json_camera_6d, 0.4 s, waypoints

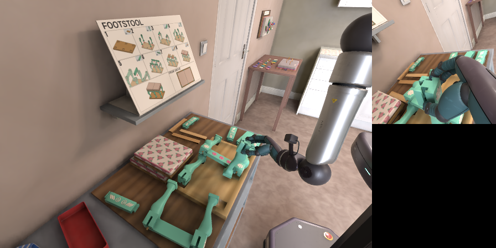R 229 88 709, -81 16 56, 39 -57 72, 33, tips 14 21 124, 25 71 125, 5 68 126, -10 43 56, -22 42 51. Base. Camera 659, 1 -84 -55
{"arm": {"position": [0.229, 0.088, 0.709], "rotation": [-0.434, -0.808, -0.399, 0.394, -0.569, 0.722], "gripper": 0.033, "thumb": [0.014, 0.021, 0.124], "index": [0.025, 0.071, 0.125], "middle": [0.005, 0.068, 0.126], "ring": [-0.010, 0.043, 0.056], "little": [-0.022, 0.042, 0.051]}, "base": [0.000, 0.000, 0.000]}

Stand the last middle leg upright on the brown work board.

{"arm": {"position": [0.227, 0.086, 0.708], "rotation": [-0.548, -0.762, -0.344, 0.439, -0.613, 0.657], "gripper": 0.018, "thumb": [0.010, 0.053, 0.113], "index": [0.021, 0.052, 0.120], "middle": [0.005, 0.057, 0.121], "ring": [-0.010, 0.043, 0.056], "little": [-0.021, 0.042, 0.051]}, "base": [0.000, 0.000, 0.000]}
